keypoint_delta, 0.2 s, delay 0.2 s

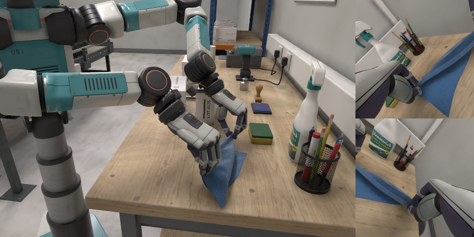R 66 352 496, 13 99 -6, 88 -14 -45, 0, tips 22 42 121, 21 57 122, 4 55 123, -12 56 119, -28 57 107. L 164 370 683, 6 100 -3, -89 7 45, 0, tips 21 -42 121, 21 -58 122, 4 -55 123, -13 -56 119, -28 -57 107. Camera 1319, 0 42 91, 100 0 0

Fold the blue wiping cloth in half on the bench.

R500500501t500503499i500499500m500500500r500500500l500500500 L504508497t500497499i500502500m500500500r500500500l500500500
